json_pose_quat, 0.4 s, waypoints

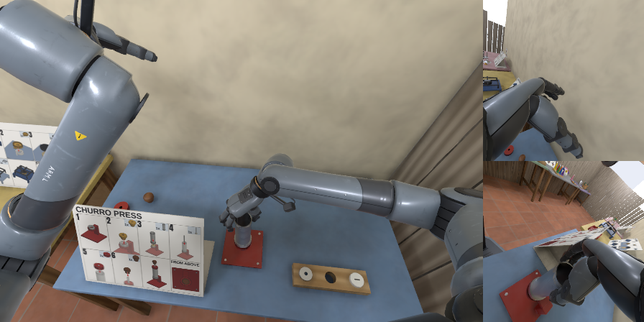R 445 -69 1035, 1 -1 -100, -13 99 -1, 61, tips 17 8 124, 27 85 125, 6 85 124, -13 40 66. L 599 130 1500, 74 -45 -50, -58 -80 -13, 96, tips 17 13 122, 29 -106 124, 6 -107 125, -18 -107 121. Base. Camera 129 -14 1658, 67 -11 -74, -17 -99 0
{"right": {"position": [0.445, -0.069, 1.035], "rotation": [0.005, -0.067, 0.998, -0.007], "gripper": 0.061, "thumb": [0.017, 0.008, 0.124], "index": [0.027, 0.085, 0.125], "middle": [0.006, 0.085, 0.124], "ring": [-0.013, 0.040, 0.066]}, "left": {"position": [0.599, 0.130, 1.500], "rotation": [0.099, 0.814, -0.297, 0.489], "gripper": 0.096, "thumb": [0.017, 0.013, 0.122], "index": [0.029, -0.106, 0.124], "middle": [0.006, -0.107, 0.125], "ring": [-0.018, -0.107, 0.121]}, "base": [0.000, 0.000, 0.000]}

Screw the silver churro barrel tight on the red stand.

{"right": {"position": [0.442, -0.071, 1.036], "rotation": [0.000, -0.507, 0.862, -0.001], "gripper": 0.060, "index": [0.027, 0.084, 0.125], "middle": [0.006, 0.086, 0.124], "ring": [-0.013, 0.041, 0.066]}, "left": {"position": [0.599, 0.131, 1.499], "rotation": [0.100, 0.814, -0.297, 0.490]}}
